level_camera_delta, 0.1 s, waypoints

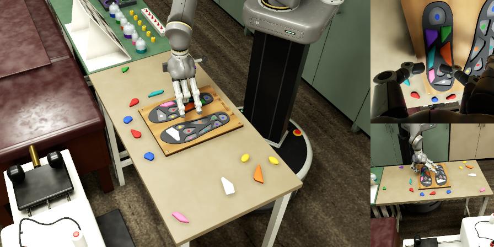R -21 941 1056, 1 100 -8, 29 -8 -95, 32, tips 0 -28 158, 30 124 157, 0 27 161, -30 122 160. Base. Camera 986, 0 72 69, 100 1 0

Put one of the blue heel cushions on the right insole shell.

R469487485500514499502t500499500i500499501m500501500r500504496 B501500500
